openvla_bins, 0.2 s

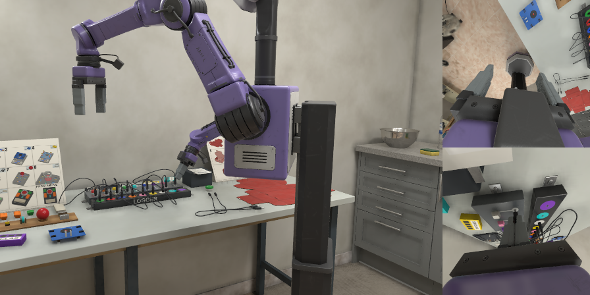R -207 138 1837, -46 87 -18, 57 13 -81, 5. L -382 -111 1131, -1 99 16, 26 -15 95, 94. Base. Camera 503, 1 -99 -16

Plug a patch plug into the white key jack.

128 138 130 128 128 128 0 128 128 128 128 128 128 255 128 128 128
